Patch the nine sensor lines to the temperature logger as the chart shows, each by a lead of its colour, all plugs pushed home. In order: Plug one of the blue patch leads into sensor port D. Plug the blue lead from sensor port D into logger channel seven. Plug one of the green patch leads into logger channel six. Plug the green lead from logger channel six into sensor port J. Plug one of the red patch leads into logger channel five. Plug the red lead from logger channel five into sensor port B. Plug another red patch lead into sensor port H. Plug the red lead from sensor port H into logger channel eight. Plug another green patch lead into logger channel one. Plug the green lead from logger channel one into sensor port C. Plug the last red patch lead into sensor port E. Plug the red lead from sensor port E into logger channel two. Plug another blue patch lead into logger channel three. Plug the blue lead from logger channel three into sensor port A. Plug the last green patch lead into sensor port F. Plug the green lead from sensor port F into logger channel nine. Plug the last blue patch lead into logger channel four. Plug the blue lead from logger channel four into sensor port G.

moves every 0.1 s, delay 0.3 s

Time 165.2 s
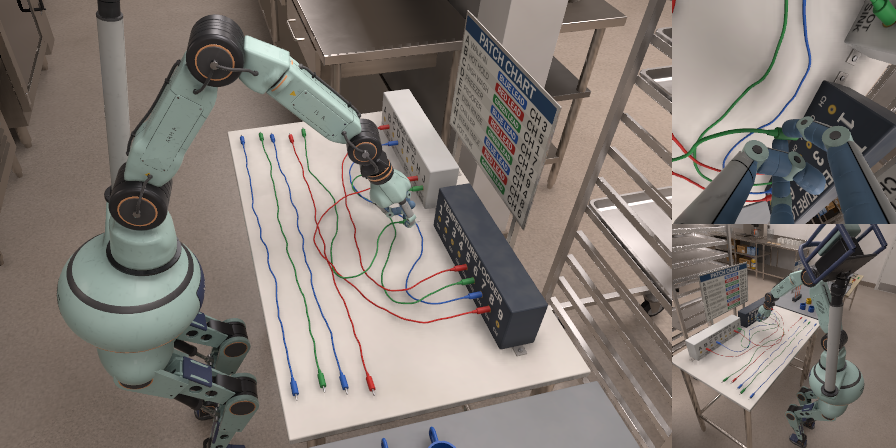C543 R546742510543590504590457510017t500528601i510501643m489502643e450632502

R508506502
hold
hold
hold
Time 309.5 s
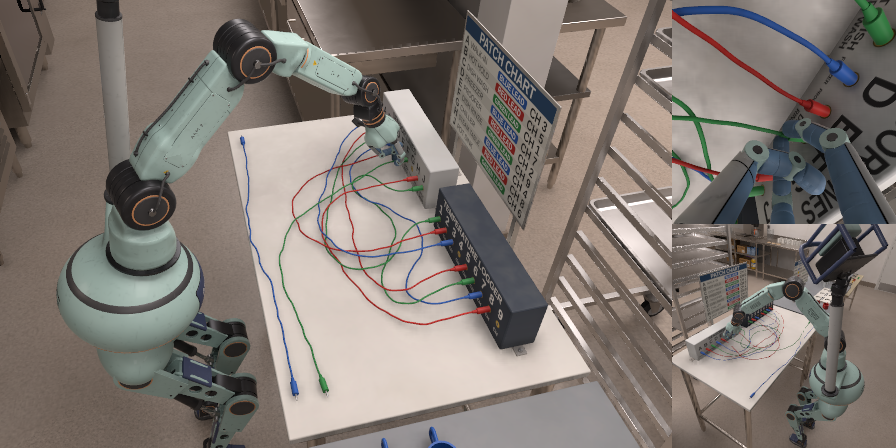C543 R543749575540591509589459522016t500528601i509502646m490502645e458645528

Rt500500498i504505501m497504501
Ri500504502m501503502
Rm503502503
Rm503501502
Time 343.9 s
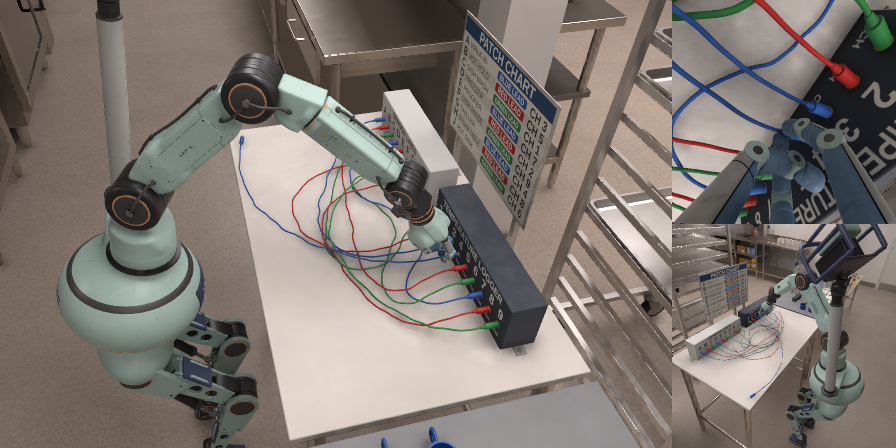C543 R563748485541591510588458522014t500528602i509500646m492499646e466645491

R507500502i496514502m501517504
Rt500500498i495514501m502516503
hold
Ri508505500m492505500
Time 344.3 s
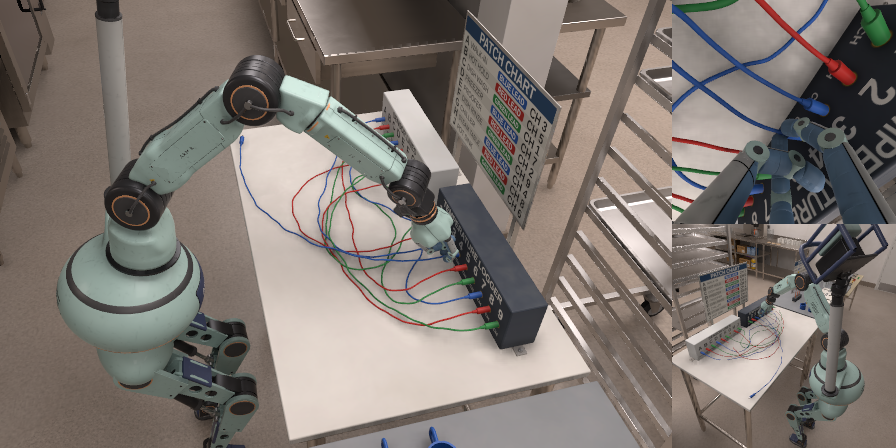C543 R564748486540591510588458522015t500528603i509501646m491501646e466645491

Ri508504500m492504500
Ri508503499m492504499
Rt500500501i509504499m492504499
Ri503504500m497504500
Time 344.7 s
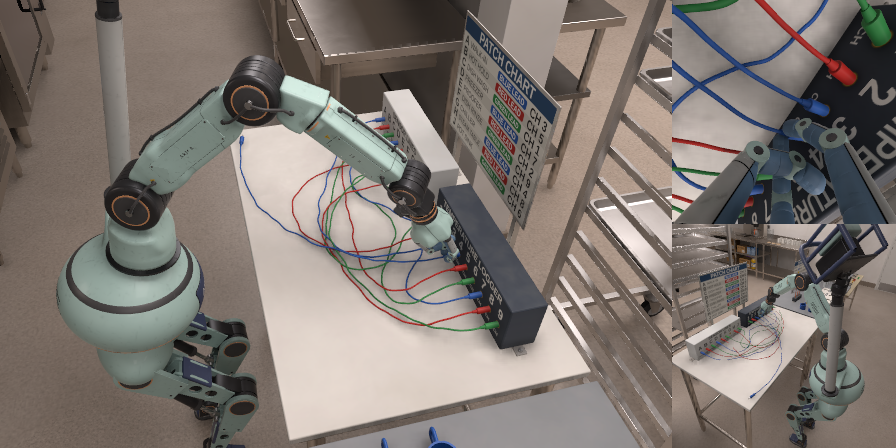C543 R565748486541591510588458522021t500528601i513504646m486504647e467645491

Rt500500502i500503501m500503501
Ri498502501m502502501
hold
hold
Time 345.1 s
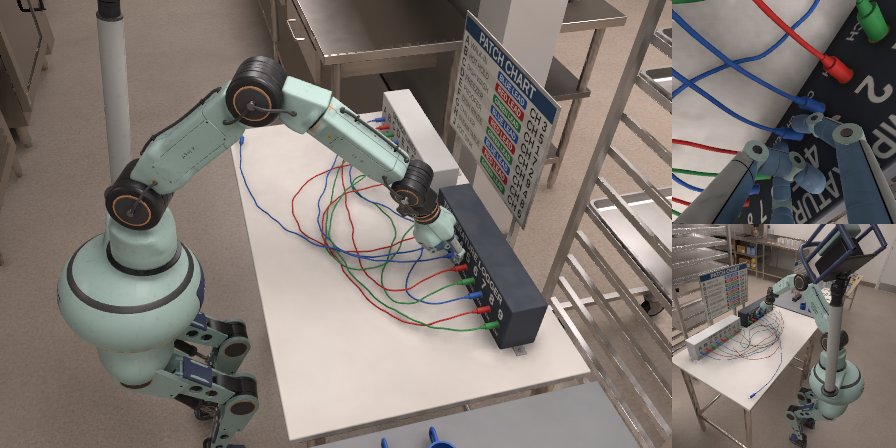C543 R566748486541591510588458522030t500528602i518509646m482508647e467646491

Rm501501500
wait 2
R494492499500498500500
R487484498500496500500
R479480503500494500500
R471481511500491500500
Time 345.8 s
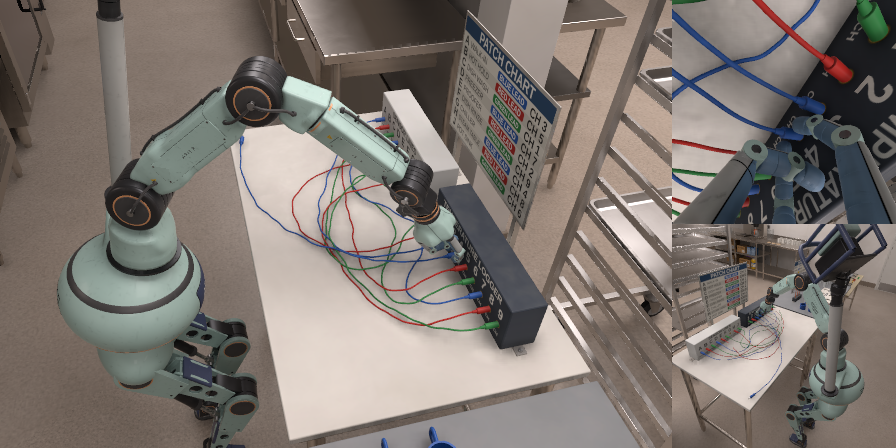C543 R566748486541591510588458522029t500528603i517509646m483510647e466644491

R465489523500490500500
R463497533500489501500
R462501537500489501500
R462502537500490501500
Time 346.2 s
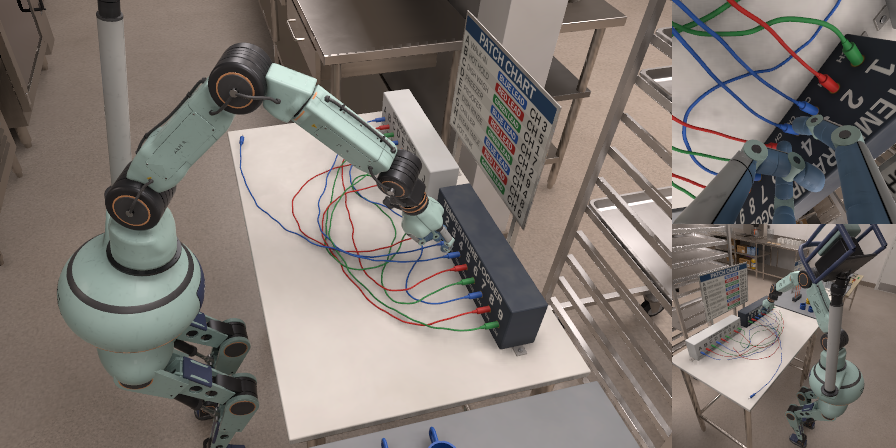C543 R555740489540590515584457532029t500528603i517509646m483510647e456635493

R462501536500489501500
R462501537500489501500
R463501537501490501500
R462502538501489500500
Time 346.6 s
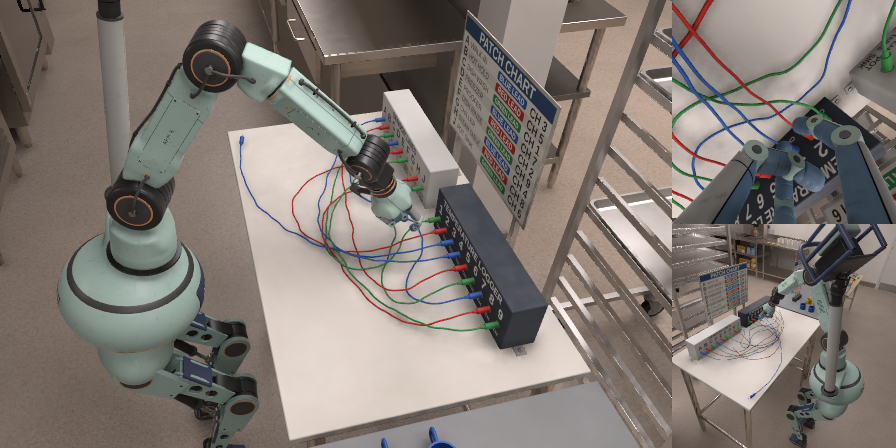C543 R538740506537591520578458545029t500528603i517509646m483510647e445629498

R462502537501489500500
R461501537500489501500
R462501537500489501500
R462501537501489501500
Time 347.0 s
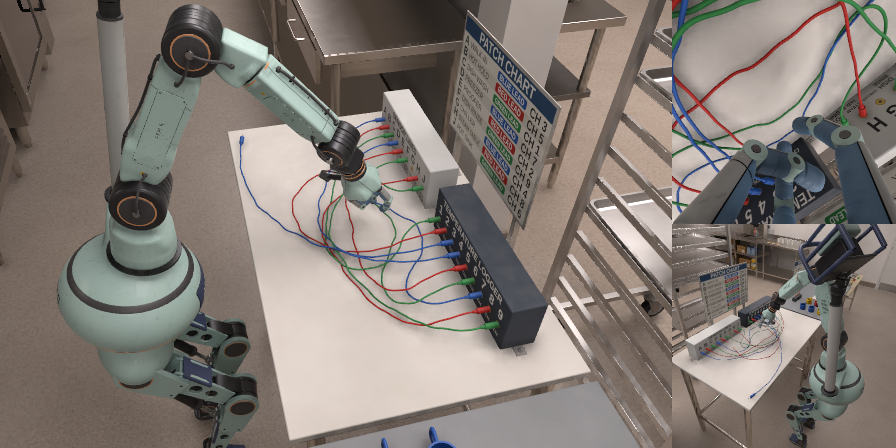C543 R521741523534590526570457557029t500528603i517509646m483510647e435624501

R462501537501489501500
R462501537500489501500
R462501538500489500500
R463501537501489500500
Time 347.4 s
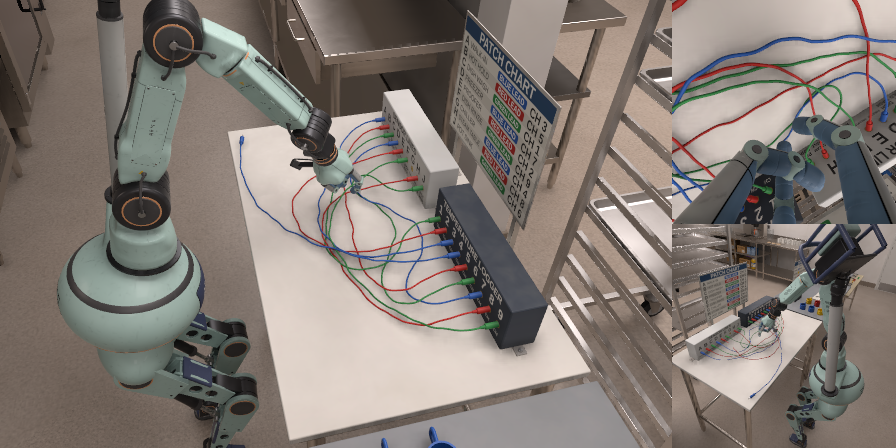C543 R504741539529591531560458568029t500528603i517509646m483510647e427621503

R462501537501489501500
R462500538501489501500
R461500538501489501500
R462500537500489501500
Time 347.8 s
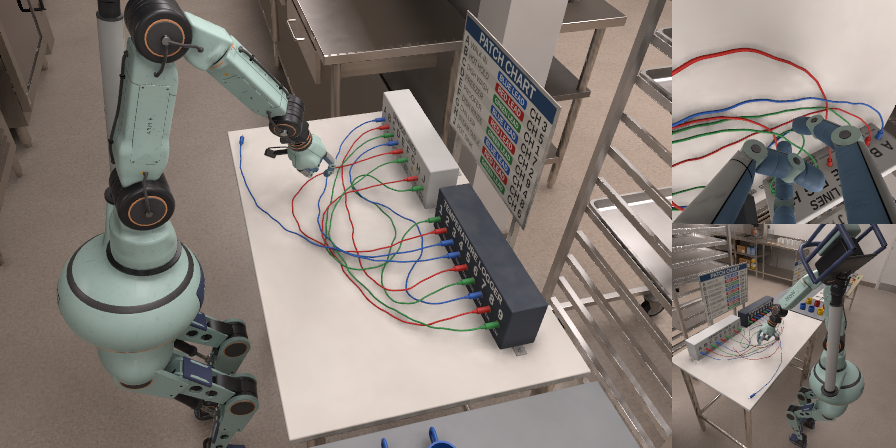C543 R487742555523591535548458577029t500528603i517509646m483510647e422620503

R462500538500489501500
R461500539501489501500
R462500539501490501500
R461500539501490500500
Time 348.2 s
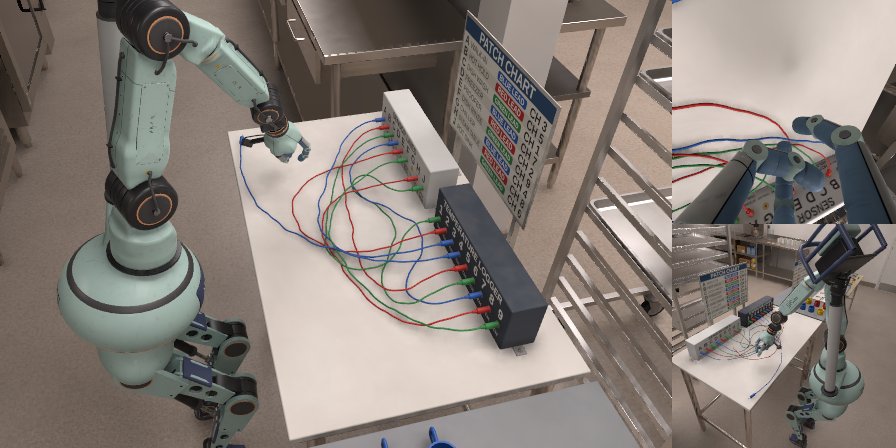C543 R470742572517591538535458584029t500528603i517509646m483510647e421620505

R461501539501489500500
R461501539500489501500
R461501539500489501500
R463504537501489501500
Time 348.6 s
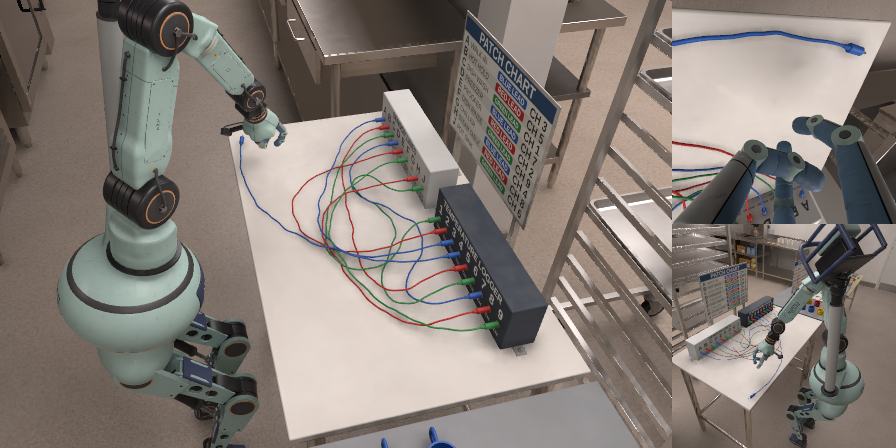C543 R453743588511591541522458588029t500528603i517509646m483510647e422621511

R471514533501490501500
R481522527501490500500
R491523517501493500500
R497518508500496501500
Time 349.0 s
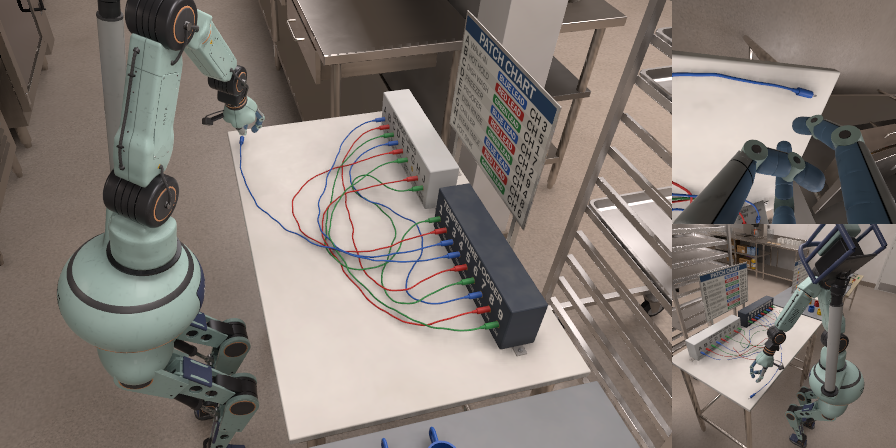C543 R437744604504591542507458590029t500528603i517509646m483510647e423624523

R499510503
hold
hold
hold
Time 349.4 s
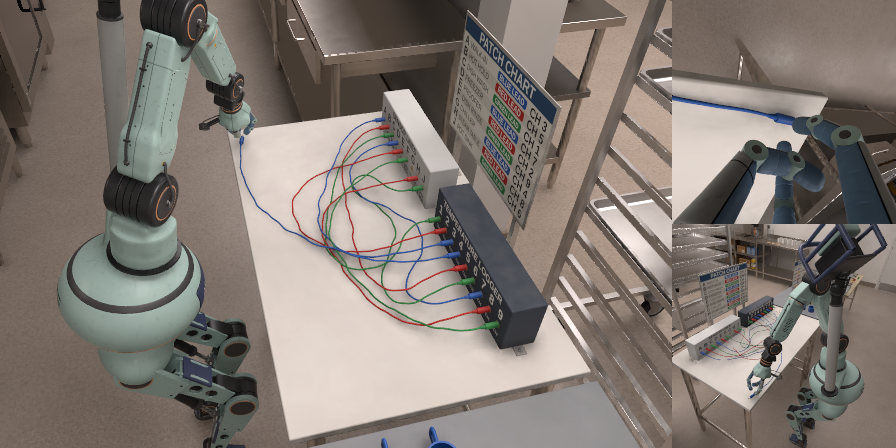C543 R434753610499591542499458591029t500528603i517509646m483510647e425628531

R500500501
R500502501
R501505500500499499500
R501506500
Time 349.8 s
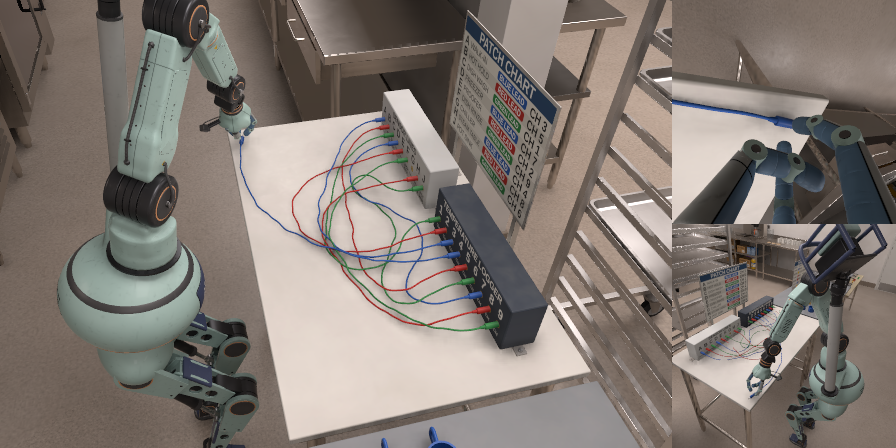C543 R434753611499591542499458591029t500528603i517509646m483510647e425628531

R500506500
R500506500
R501506500
R501505500
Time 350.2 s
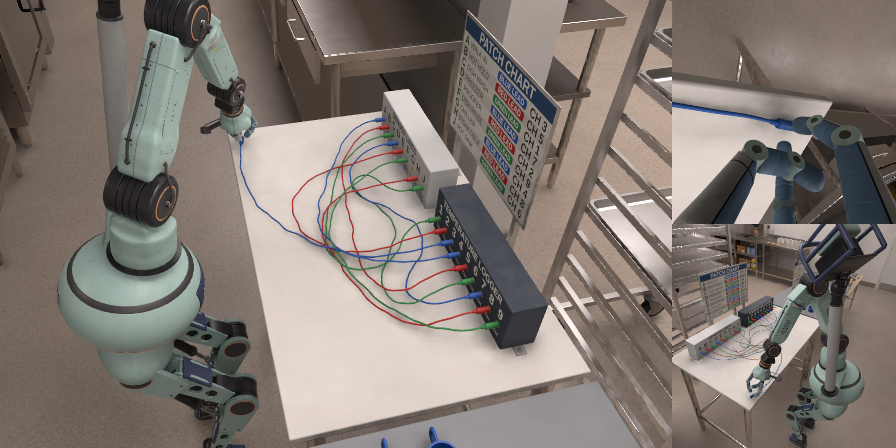C543 R434756611500591542498458591029t500528603i517509646m483510647e426629533

R500505500
R500505500
R500503500
R500502500
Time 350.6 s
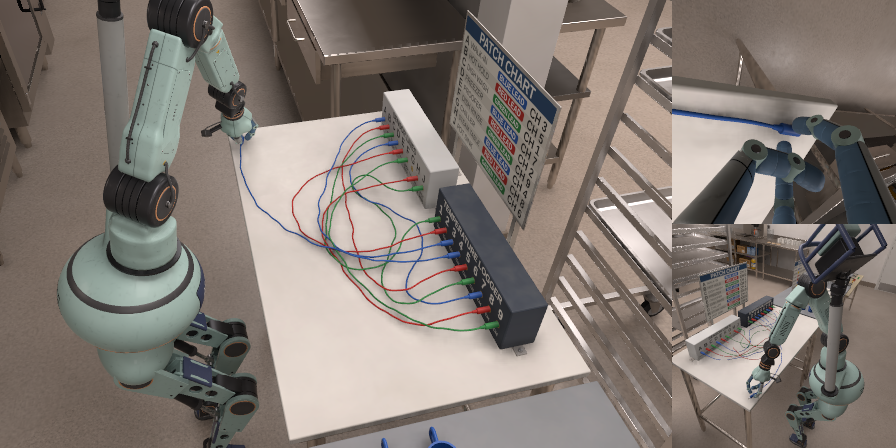C543 R434758611500591542498458591029t500528603i517509646m483510647e426630535

R500502500
R500502500
R500502500
R500500500i499501501
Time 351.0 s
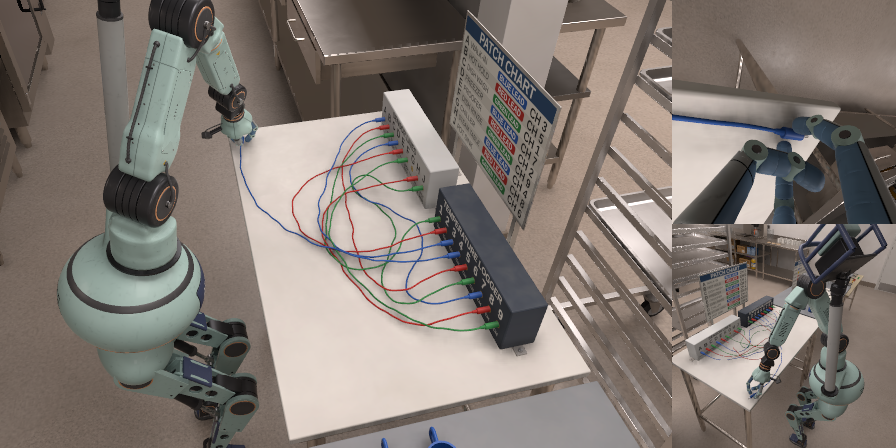C543 R434759611500591542498458591029t500528603i517509646m483510647e427631536

Rm500499500
hold
Ri499500501
hold
Ri500499500
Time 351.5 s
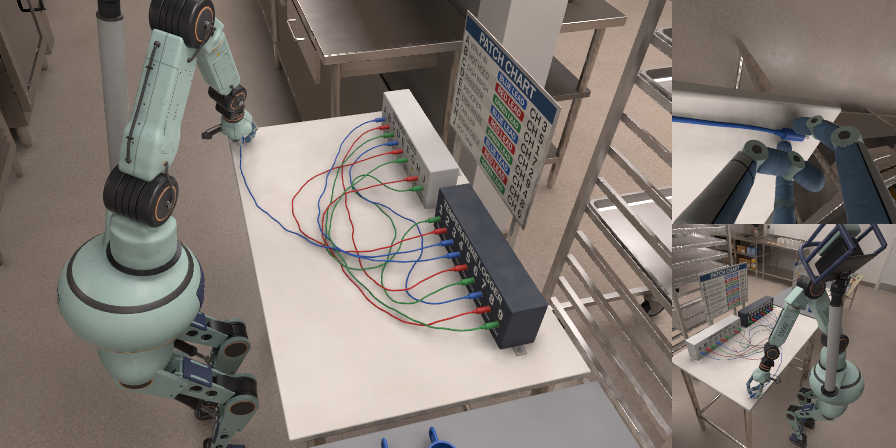C543 R434759611500591542498458591028t500528603i516510647m483509647e427631536

Ri501499499
Ri502498498
R500500500i502498498
Rm500501500
Ri500501500
Ri499502501
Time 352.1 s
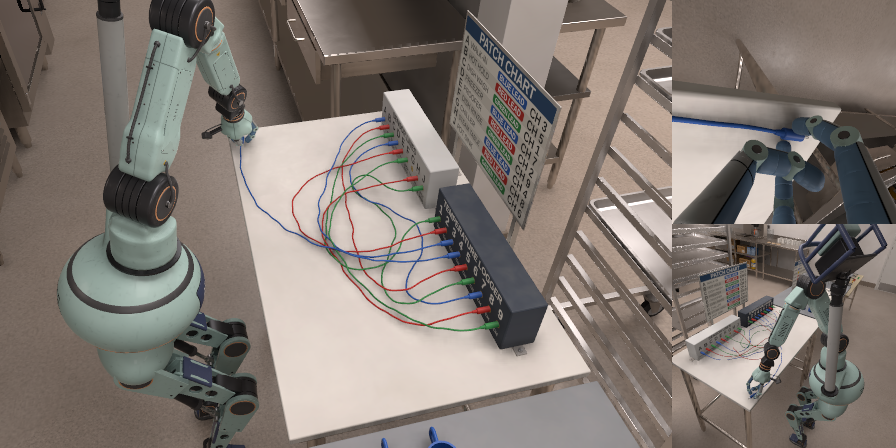C543 R434759611500591542498458591028t500528603i517508646m483509647e427631536

hold
Ri495498501m505497500
Ri484491492m516490491
Ri484491491m516490491
Ri484491490m516491490
Ri483494489m517495489
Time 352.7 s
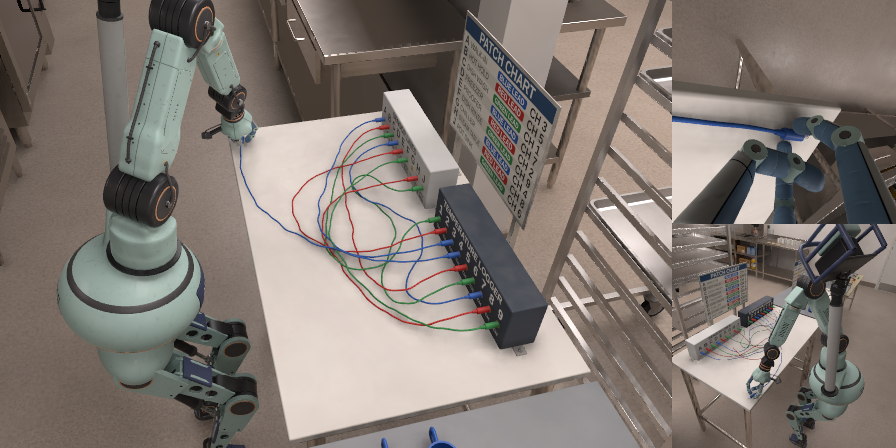C543 R434759611500591542498458591026t500528603i515509647m485509647e427630536

Ri481497489m518497489
Rm518498490
Rt500500498i482499490
hold
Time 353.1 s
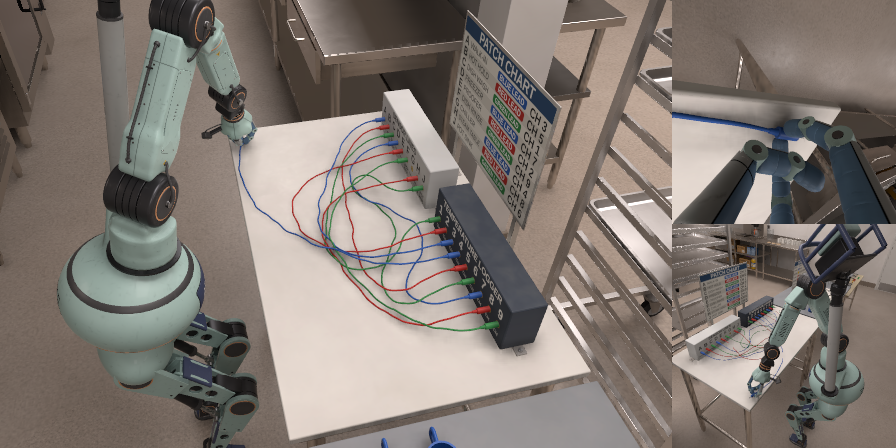C543 R434759611500591542498458591017t500528603i511501643m489501643e427630536

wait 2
R500490500500502500500
R502480499500505500500
R514476492500510500500
R528479486501514500500
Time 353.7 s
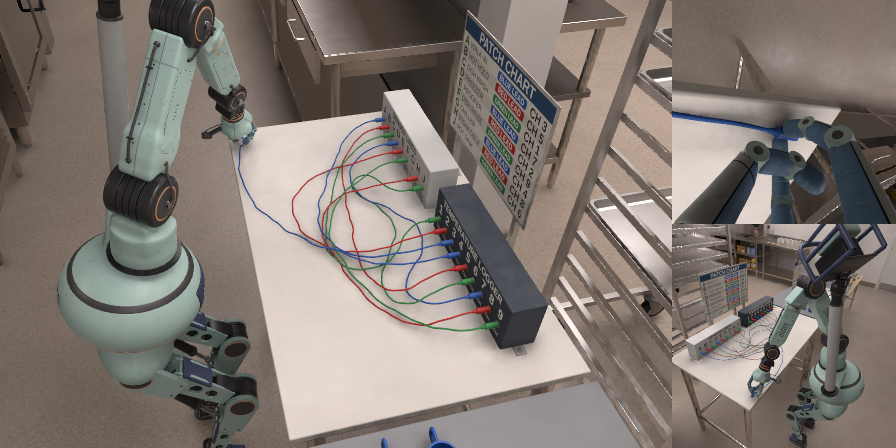C543 R434759611500591542498458591017t500528601i511502643m489501643e426630535

R540486481500516500500
R547492478500516500500
R549495477500516500500
R550496476500517500500
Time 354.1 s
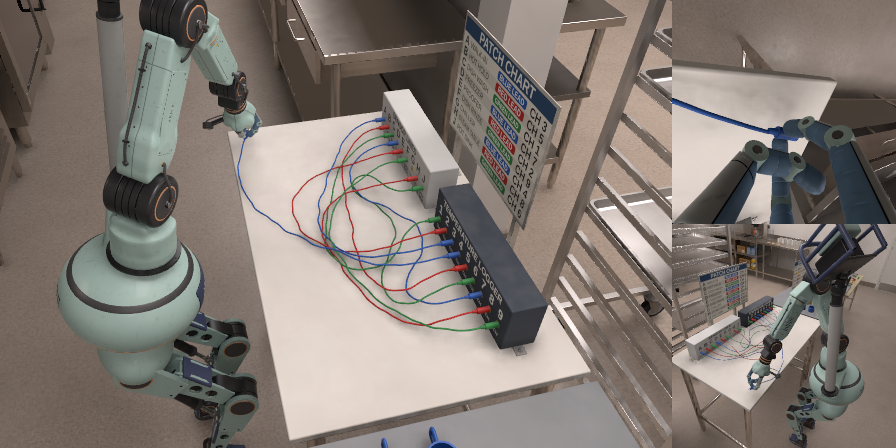C543 R442749607507590543513457589017t500528601i511502643m489501643e425625525

R551495475500517500500
R551495475500517499500
R551496476500518499500
R550496476499517500500
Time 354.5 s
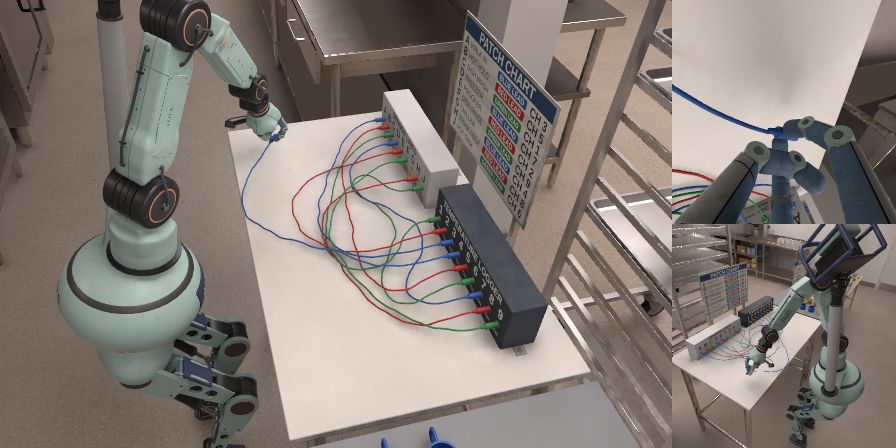C543 R464747596516590540535457583017t500528601i511502643m489501643e428625520

R551495475499517500500
R551495476500517499500
R550496476500517499500
R550495476500517499500
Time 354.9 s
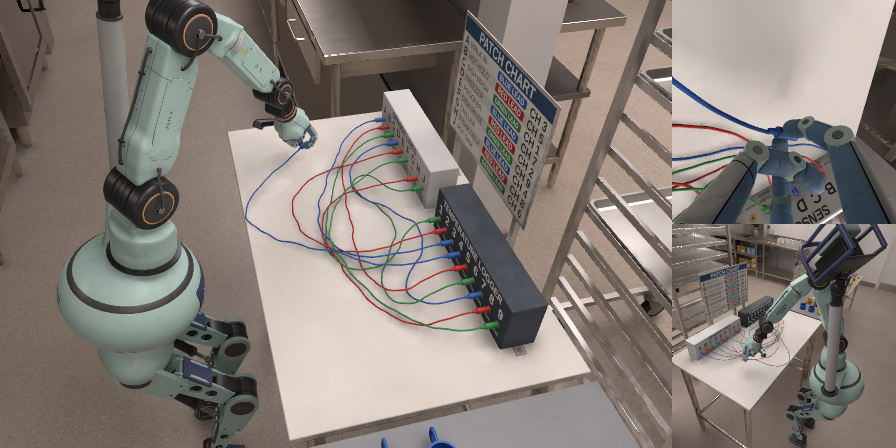C543 R486745586526590534556457571017t500528601i511502643m489501643e432625517

R551495476500518499500
R551496476500518500500
R551496477499517500500
R550497478499517499500
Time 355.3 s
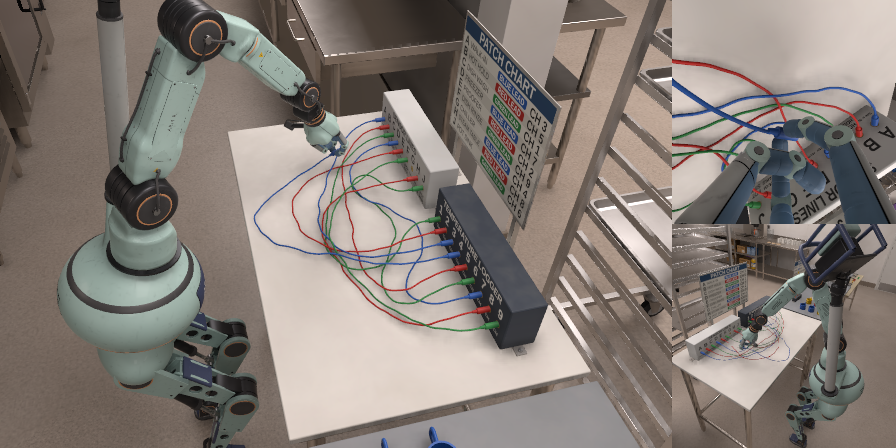C543 R508743575534590527572457555017t500528601i511502643m489501643e438628516

R545504485500515499500
R540510493500512499500
R530512500500509499500
R519511503500505499500
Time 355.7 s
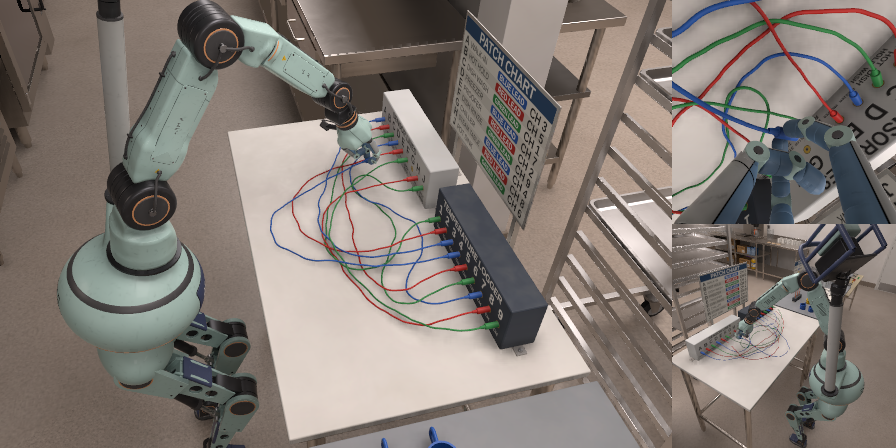C543 R529742565540590517583457535017t500528601i511502643m489501643e447633518

R509507502500502499500
hold
hold
hold
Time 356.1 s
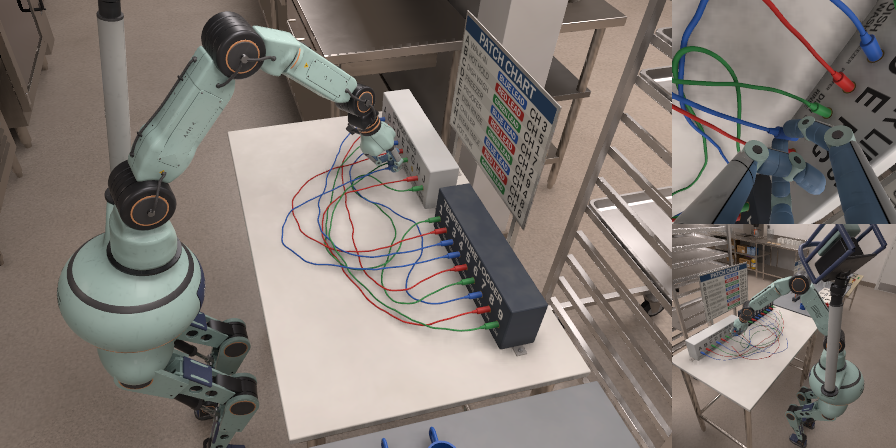C543 R541746564541590513587457525017t500528601i511502643m489501643e454639521

R504503500
R508506501499500500500
R509505501
R508502502
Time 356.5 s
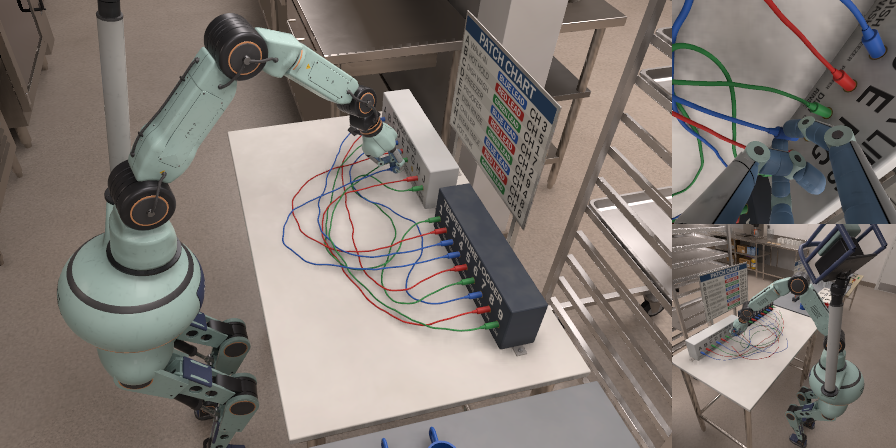C543 R541747564542590513586456525017t500528601i511502643m489501643e455639521

R507500502
R506500502500500499500
R506501501
R506500502
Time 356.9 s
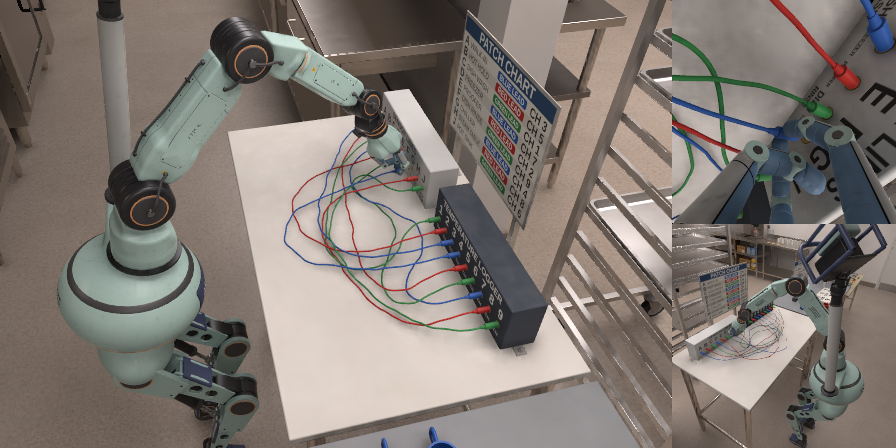C543 R545748565542590512586457525017t500528601i511502643m489501643e457642522

R506499502
R506500502
R505500501
hold
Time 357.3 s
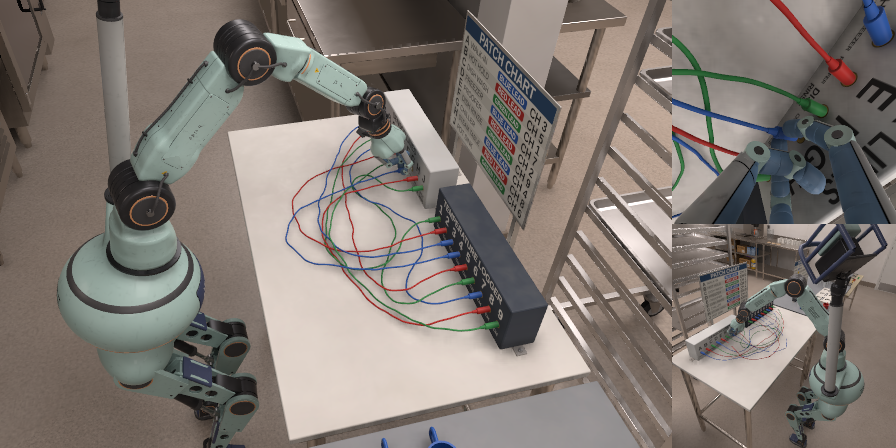C543 R547748565542590512586456525017t500528601i511500642m489499642e458643523

R500500500
R499500500
R499500500
hold
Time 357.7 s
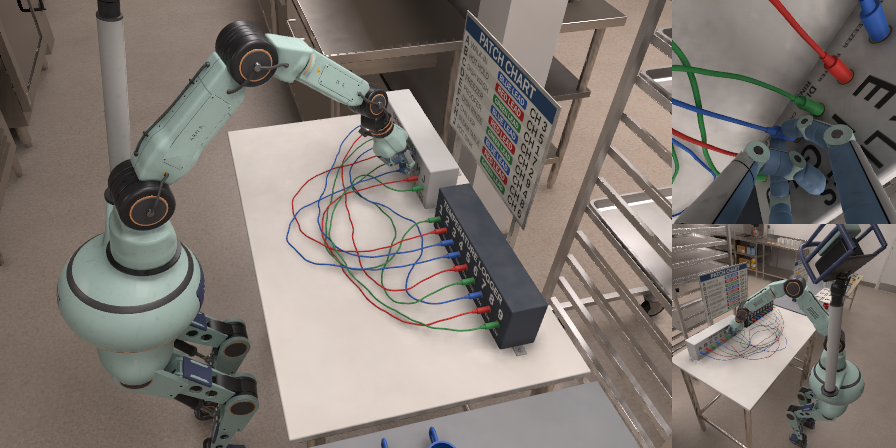C543 R548748566542590512586456525017t500528601i511500642m489499642e459643523

hold
Rt500500501i501503498m498503499
Rt500500499i508504499m492504499
Ri508504499m492504499
Ri508504499m492504499
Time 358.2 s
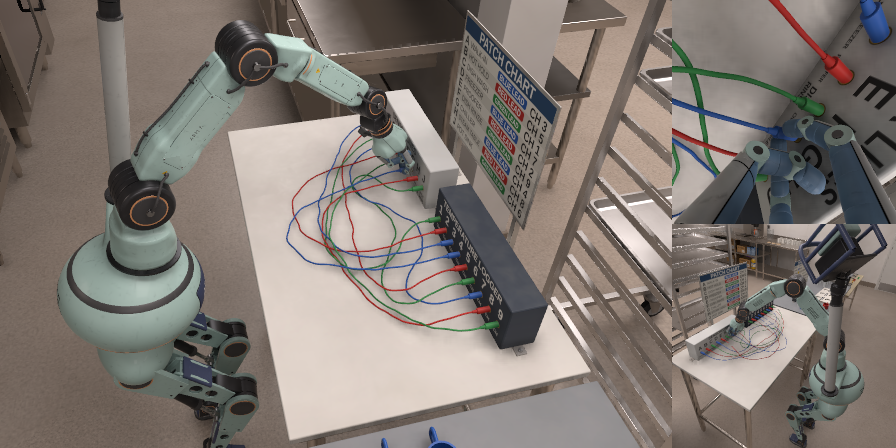C543 R548749566543590512586456525017t500528601i511501642m489499642e458643523

Ri505505503m494506503
Rt500500501i500504504m499506504
Ri496502503m504504503
Rt500500502i496501503m504502503
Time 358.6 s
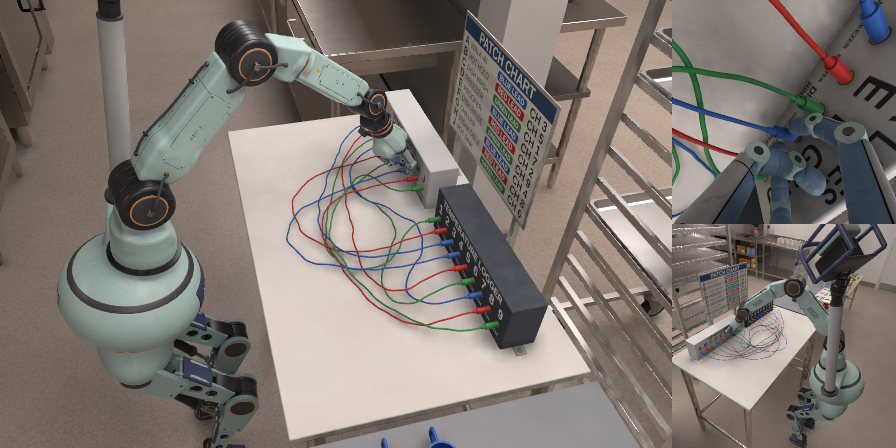C543 R548748566543590512586456525029t500528600i519505640m481504641e458643523

Ri498501502
hold
hold
R494501498500501501500
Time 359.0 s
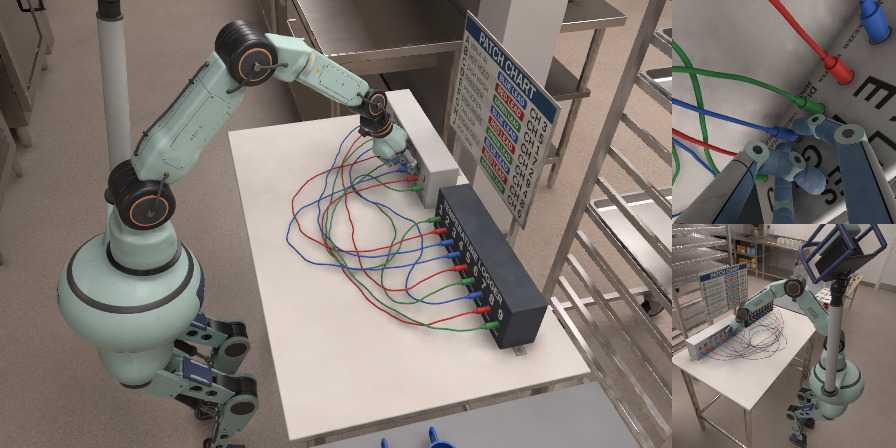C543 R548749566543590512586456525029t500528601i517509645m483509646e458643523

R489502497500502502500
R488501497500503502500
R491501497
R495501498
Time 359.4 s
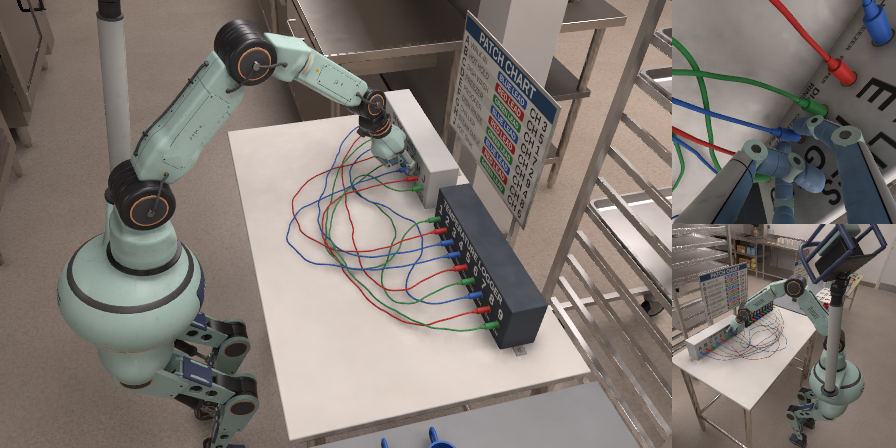C543 R545749565541590511587457524029t500528602i517510646m483509646e457642523

R499500499500501500500
R500500500
hold
Ri492496501m508496501
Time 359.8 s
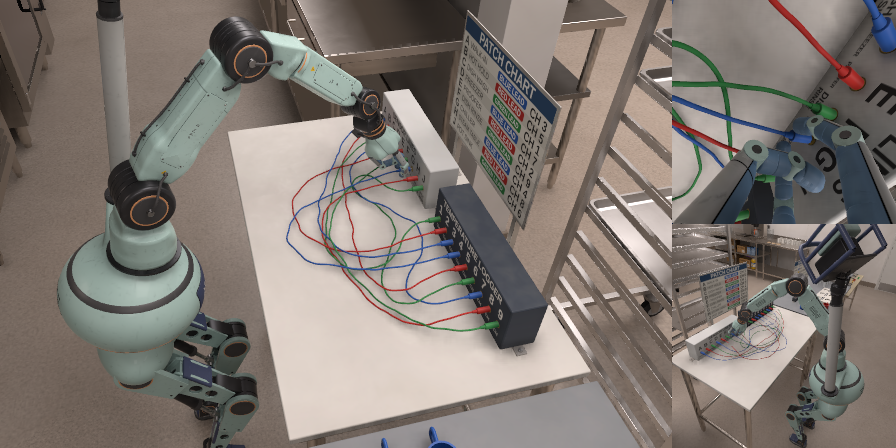C543 R543749564541591510588458522029t500528602i517510646m483509646e456641522

hold
Ri492495501m509496500
Ri492495498m507496498
Ri488494496m511495496
Ri486494494m514494494
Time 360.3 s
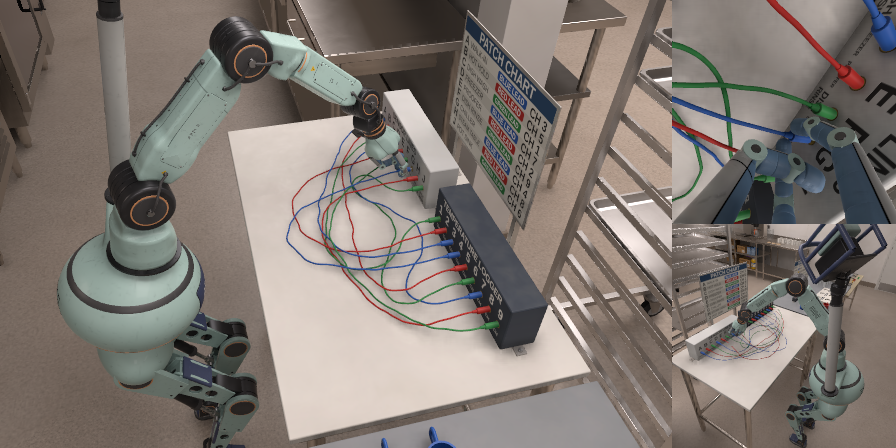C543 R543749564541591510588458522022t500528602i513507648m488507648e456641522

Ri485495494m515495494
Ri484496492m516496492
Rt500500499i483498491m517498491
Rt500500498i484501492m517500491
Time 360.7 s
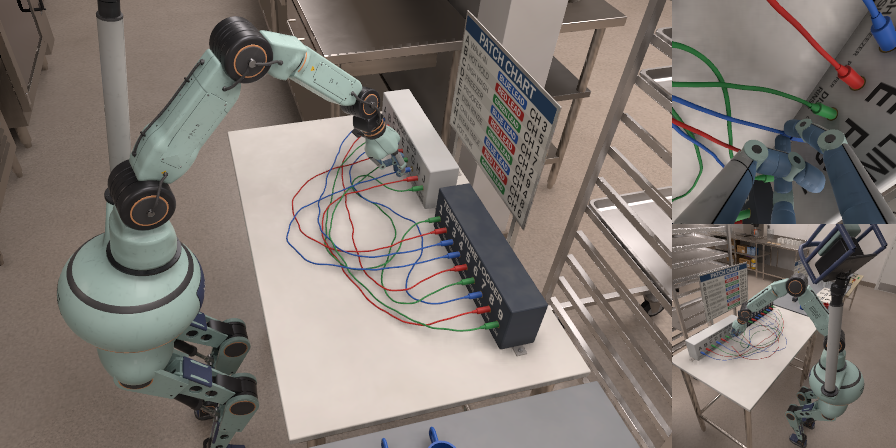C543 R543749564541591510588458522015t500528602i509503648m491503648e456641522

hold
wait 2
R501499501
R502498501
R504498501
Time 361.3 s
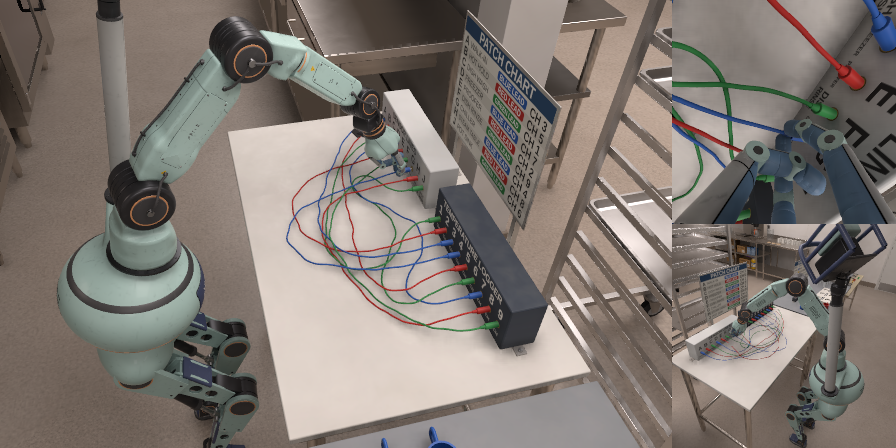C543 R543749564541591510588458522015t500528600i509504648m492504647e456641522

R507498502
R509499502
R509499502
R509500503i497507500m502507501
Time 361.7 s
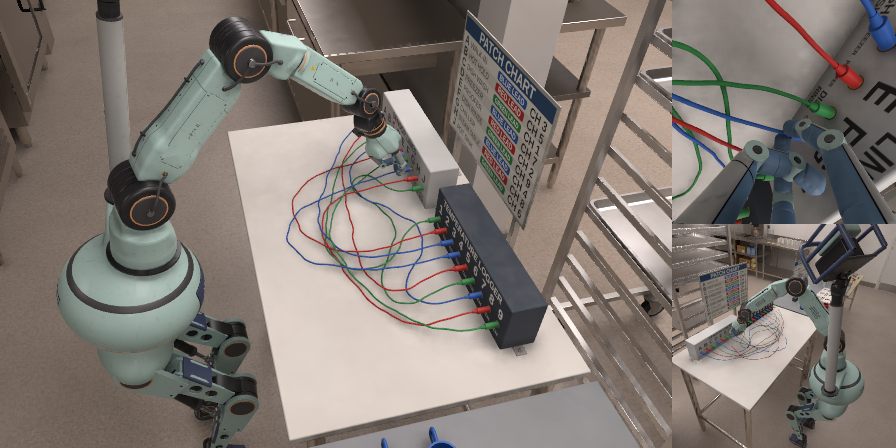C543 R544748564541591510588458522014t500528600i509501647m492501647e457642522

R509500503i495512500m503512501
R508500502i496514501m503515502
Ri496515501m502516502
Rt500500501i496514501m502516502
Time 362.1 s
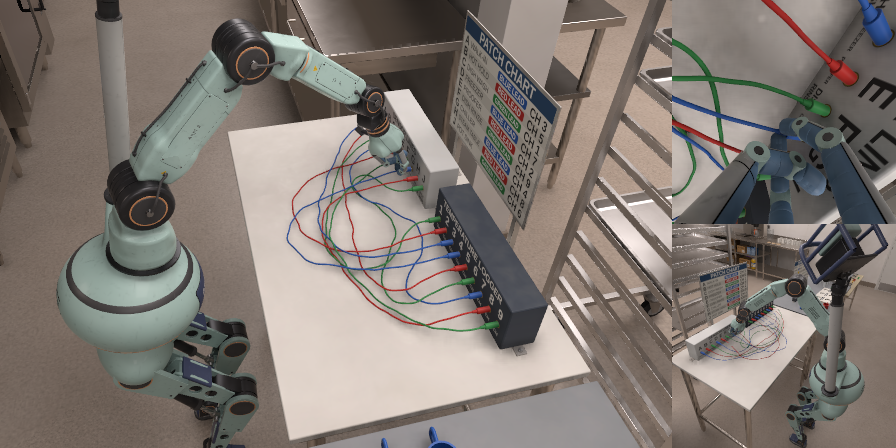C543 R545748565540591510588458522015t500528600i509498646m491498646e458643523

Ri495514501
Rt500500502i508505500m492504500
Ri508504500
Ri508504499m492504499
Rt500500499i508505500m493505499
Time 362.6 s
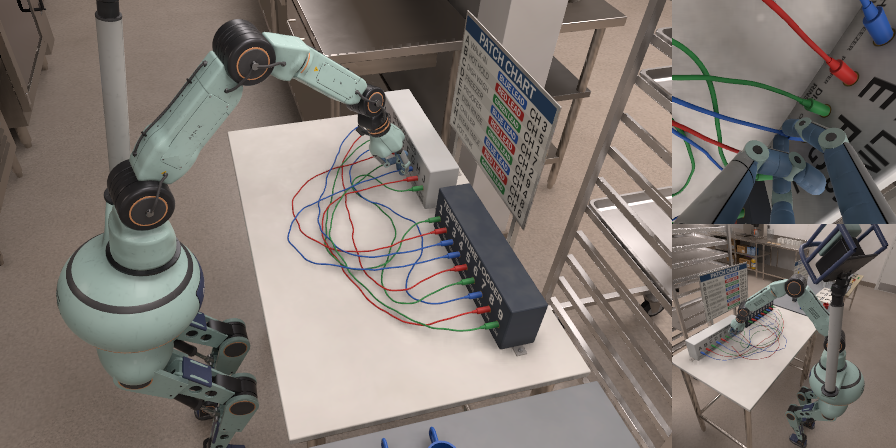C543 R545748565540591510588459522015t500528601i509501646m491501646e458643523

Rt500499498i503504501m496505501
Ri500503501m499504501
Rt500500499i497502501m502502501
hold
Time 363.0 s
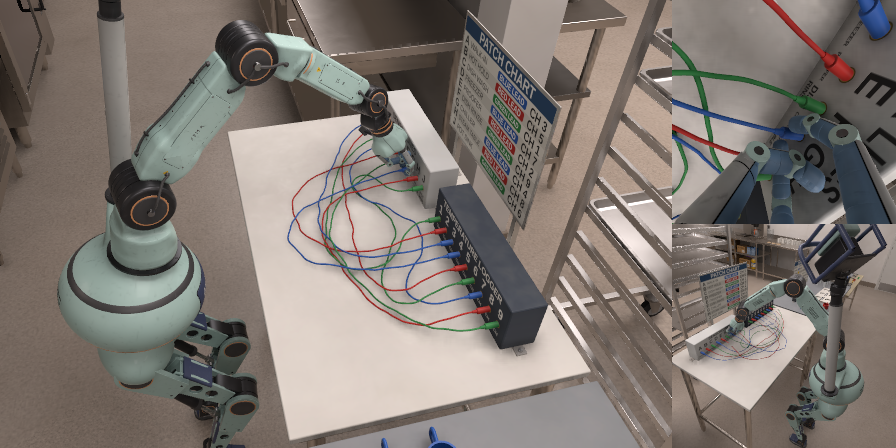C543 R547748565541591510588458522029t500528602i519506645m482506645e458643523

Rt500500501
hold
Rt500500502
hold
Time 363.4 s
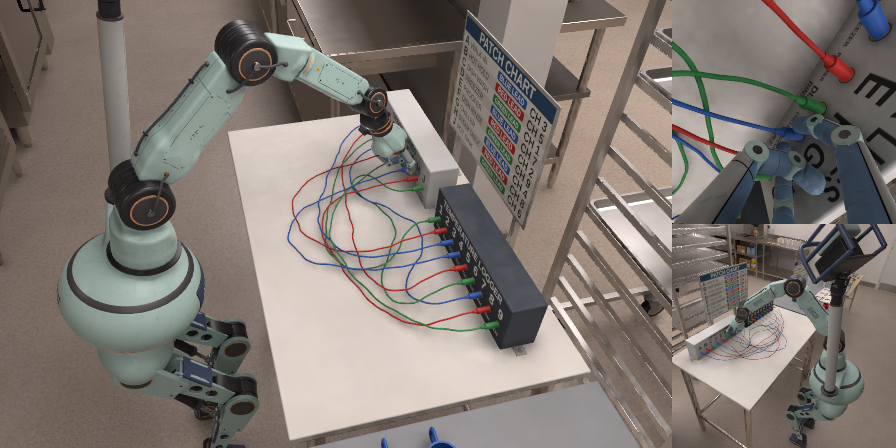C543 R547748565541591510588458522028t500528601i517509647m483509646e458643523

hold
R495493499
R489485497
R483478495
R477474494
R470473493
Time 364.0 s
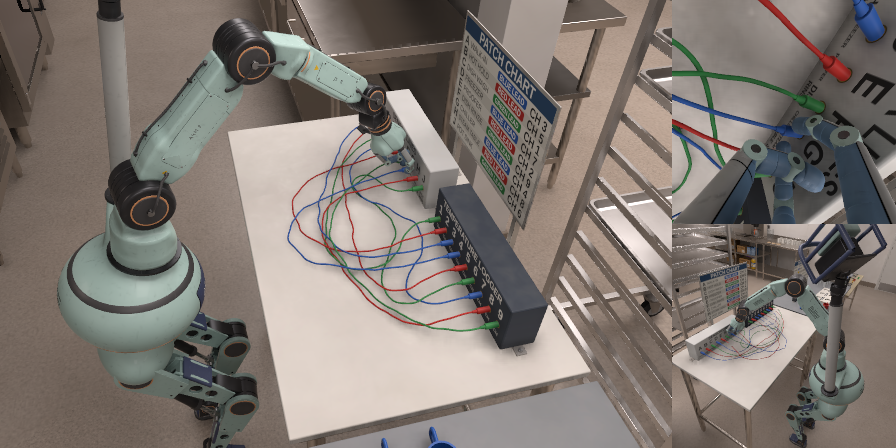C543 R545745565541591510588458522028t500528602i517509647m483509646e456641522

R465473491
R461472490
R460472490
R460473490
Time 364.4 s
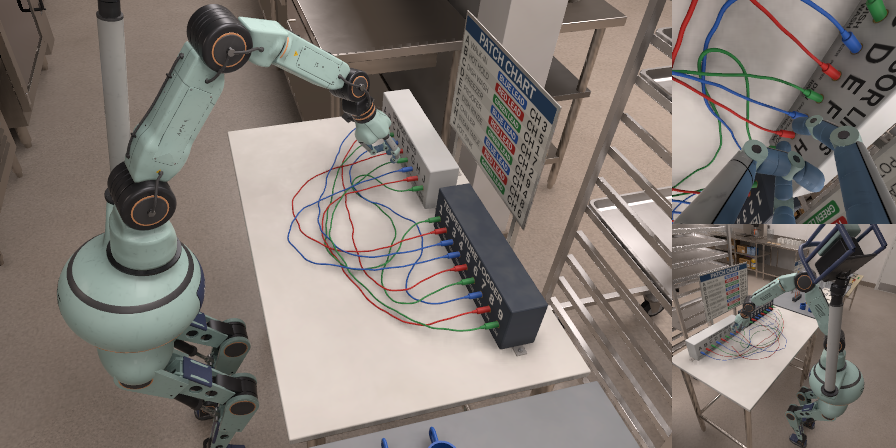C543 R532733562542590510588457522028t500528602i517509647m483509646e443630516

R461474490
R466477491
R471479493
R478484495
